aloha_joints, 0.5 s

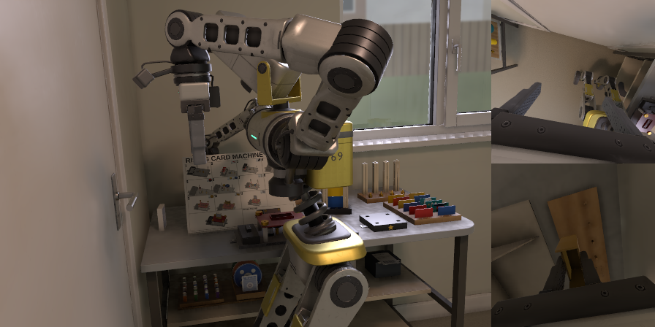R joints 60 108 -93 74 -71 62 -36, 178 -688 857, 0 0 -100, -4 -100 0, 27. L joints 7 120 28 120 -45 101 -139, 269 301 1179, 0 0 -100, 0 -100 0, 110. Torso joints 406. Base. Camera 293 1032 1293, -15 -97 -19, -99 16 -6
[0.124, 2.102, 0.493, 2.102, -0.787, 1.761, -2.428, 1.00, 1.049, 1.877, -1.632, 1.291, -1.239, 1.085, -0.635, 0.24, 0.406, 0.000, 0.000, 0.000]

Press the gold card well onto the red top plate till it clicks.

[0.124, 2.102, 0.493, 2.102, -0.787, 1.761, -2.428, 1.00, 1.010, 2.006, -1.243, 1.335, -1.304, 1.445, -0.611, 0.00, 0.406, 0.000, 0.000, 0.000]
